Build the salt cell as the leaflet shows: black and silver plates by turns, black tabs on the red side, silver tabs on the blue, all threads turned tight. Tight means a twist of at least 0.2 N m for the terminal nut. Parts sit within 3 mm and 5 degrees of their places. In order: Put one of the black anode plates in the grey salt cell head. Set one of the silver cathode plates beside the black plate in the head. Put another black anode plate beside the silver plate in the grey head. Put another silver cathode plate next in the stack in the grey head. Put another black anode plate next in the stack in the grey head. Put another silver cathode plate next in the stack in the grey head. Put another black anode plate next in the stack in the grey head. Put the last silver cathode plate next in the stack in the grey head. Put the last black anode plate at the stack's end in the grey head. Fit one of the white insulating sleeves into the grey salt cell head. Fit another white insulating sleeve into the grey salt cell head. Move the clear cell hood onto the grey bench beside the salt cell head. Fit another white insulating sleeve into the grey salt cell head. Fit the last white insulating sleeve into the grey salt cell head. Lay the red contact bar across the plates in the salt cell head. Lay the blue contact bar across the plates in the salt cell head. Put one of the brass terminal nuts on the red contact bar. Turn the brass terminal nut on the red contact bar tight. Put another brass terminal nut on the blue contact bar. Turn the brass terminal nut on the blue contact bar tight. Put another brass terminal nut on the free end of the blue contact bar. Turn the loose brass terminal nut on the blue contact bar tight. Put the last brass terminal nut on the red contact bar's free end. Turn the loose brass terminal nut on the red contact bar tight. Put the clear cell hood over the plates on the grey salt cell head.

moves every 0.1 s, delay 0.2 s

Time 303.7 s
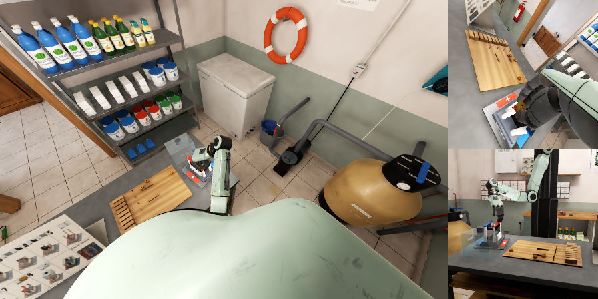C555 R464698352500600500407500537014t518539648i531574649m508572649r487548576e489666262

R498499499501537500500t505524492i498488496m500492497r500500497
R498499500501535500500t505522492i498489496m500494497r500500497
R498500500501533499500t505519494i498492497m500495498r500501497
R498500500501532499500t504516495i498493497m500497498r500501497
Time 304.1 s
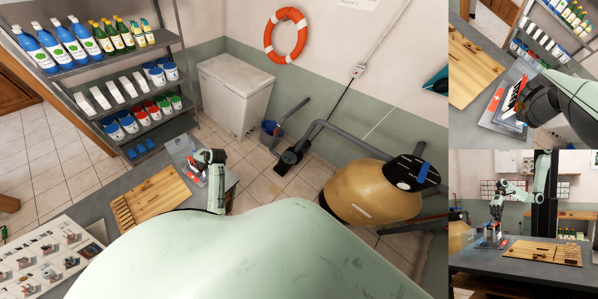C555 R464698352500600499444500583013t518539648i531573650m508570649r487548573e488669248

R498499501500532500500t504515496i498493498m500498499r500501497
R498499501500532500500t504514496r499501498
R498499501501532500500t504516496m500496499r499501498
R498500501501532500500t504516495r499502499
